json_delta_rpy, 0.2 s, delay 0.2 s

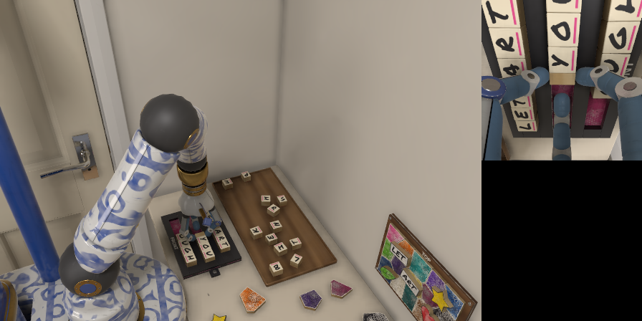R 300 229 31, 0 -1 -100, -93 38 -1, 27, tips 0 -23 146, 20 13 147, -15 9 144. Camera 203 -620 934, 19 76 -62, 97 -25 -1

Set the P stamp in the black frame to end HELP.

{"arm": {"position": {"x": -0.7, "y": -0.4, "z": 5.4}, "grip": 0.24, "middle": {"middle_x": -2.9, "middle_y": 1.2, "middle_z": 1.1}}}
